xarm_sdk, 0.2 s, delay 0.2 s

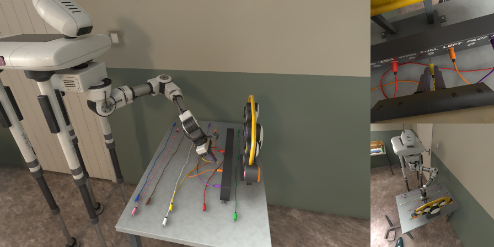R 789 0 805, 51 0 -86, 0 -100 0, 11. Base. Camera 859 -855 1517, -20 84 -50, 98 22 -3
arm.set_servo_cartesian([789.3, 0.2, 804.7, 179.8, -30.4, 0.0])
arm.set_gripper_position(84)
base.move(0.0, 0.0, 0.0)

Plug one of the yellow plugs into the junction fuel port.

arm.set_servo_cartesian([804.3, -4.1, 805.3, 180.0, -30.3, -0.1])
arm.set_gripper_position(0)
